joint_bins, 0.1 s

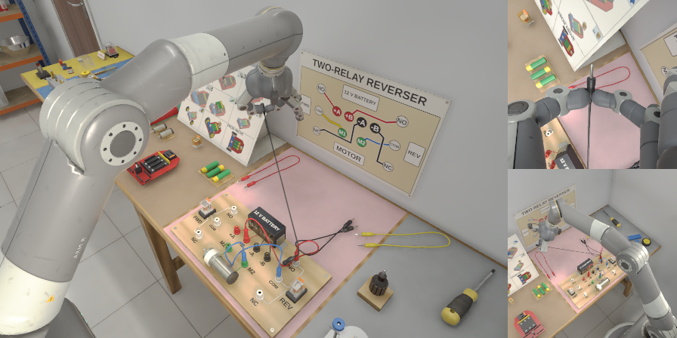R joints 1 35 10 60 -8 81 14, 779 145 1085, 25 36 -90, 82 -57 0, 1, tips 0 -15 158, 30 103 173, 0 9 160, -30 94 177. Torso joints 650. Base. Camera 212 -388 1553, 52 54 -66, 70 -72 -3

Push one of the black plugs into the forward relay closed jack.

130 127 130 127 132 128 127 0 128 128 128 128 128 128 128 128 128 128 128 128 128 128 128 128
